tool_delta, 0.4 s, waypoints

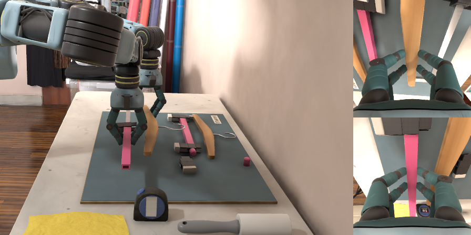R -106 397 1032, 1 100 0, 100 -1 9, 14, tips 19 -16 130, 19 15 131, -19 15 131, -19 -16 131. L -69 393 1246, 1 100 -3, -98 0 -20, 21, tips 19 18 131, 19 -19 131, -19 -17 131, -19 16 131. Base. Camera 491, 2 31 95, 100 -5 0

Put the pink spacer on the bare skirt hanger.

R574499500501501500486t500511496i500481492m500479491r500521491 L500500498500500500486t500474488i500541473m500540473r500461474 B500500500
